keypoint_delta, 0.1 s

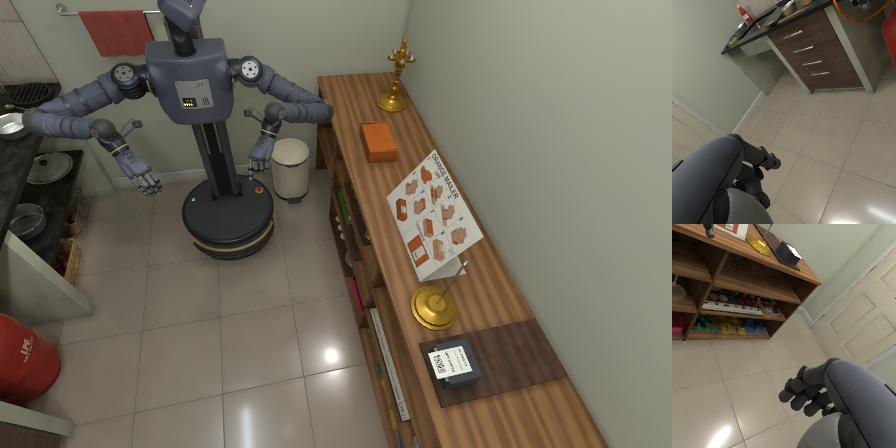R -591 982 872, 9 99 -7, 79 -11 -60, 65, tips 15 6 124, 21 87 126, 4 87 125, -12 88 122, -27 90 109. L -224 982 970, -4 99 -10, 39 11 91, 71, tips 15 12 123, 15 -103 125, 6 -43 74, -10 -40 66, -21 -39 60. Base. Camera 1186, 6 80 60, 100 -7 0

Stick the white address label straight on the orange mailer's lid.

R501501498495500503503500498t500499500i500500500m500500500r500500500l500499500 L501501498501500504497500496t500499500i500497499m500500500r500500500l500500500 B528500509
